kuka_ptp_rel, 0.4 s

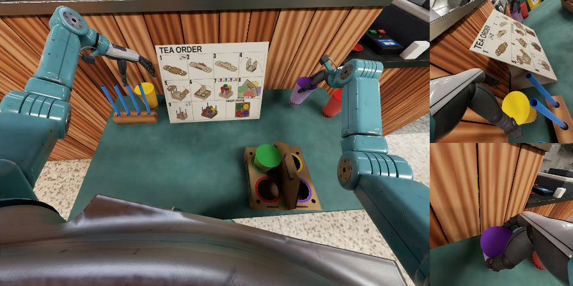R joints 58 13 -8 61 17 -62 43, 740 -267 129, 28 45 -85, 85 -53 0, 70, tips 15 6 124, 21 91 125, 4 90 125. L joints 65 42 -19 56 71 -86 -52, 606 422 159, 0 0 -100, -71 71 0, 96, tips 15 12 123, 21 -106 124, 4 -106 125. Torso joints 274. Base. Camera 148 13 532, 50 10 -86, 20 -98 0

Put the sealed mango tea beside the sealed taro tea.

R: GRIP(54.9)
L: PTP_REL {A1 -2.28, A2 -0.76, A3 0.24, A4 -1.39, A5 -0.12, A6 2.57, A7 -2.05}
